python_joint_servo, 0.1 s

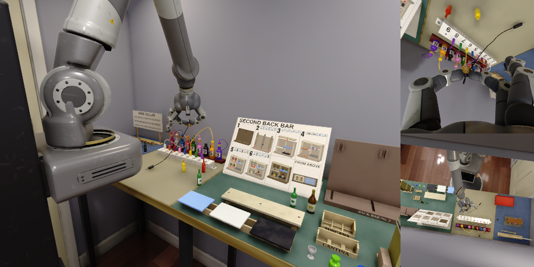R joints 28 16 40 130 21 14 -151, 553 151 1086, 38 33 -86, -68 73 -2, 8, tips 0 -19 158, 30 92 177, 0 12 161, -30 92 177. Torso joints 859. Base. Camera -106 -501 1275, 73 64 -25, 66 -75 1
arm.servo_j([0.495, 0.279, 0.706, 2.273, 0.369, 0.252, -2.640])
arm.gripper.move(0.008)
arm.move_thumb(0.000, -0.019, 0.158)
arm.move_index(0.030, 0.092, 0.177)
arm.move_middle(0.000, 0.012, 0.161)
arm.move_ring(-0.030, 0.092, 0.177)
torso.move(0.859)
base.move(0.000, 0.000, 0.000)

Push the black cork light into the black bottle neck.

arm.servo_j([0.705, 0.430, 0.873, 2.239, 0.400, 0.196, -2.844])
arm.gripper.move(0.000)
arm.move_thumb(0.000, -0.012, 0.154)
arm.move_index(0.030, 0.093, 0.177)
arm.move_middle(0.000, -0.001, 0.152)
arm.move_ring(-0.030, 0.094, 0.176)
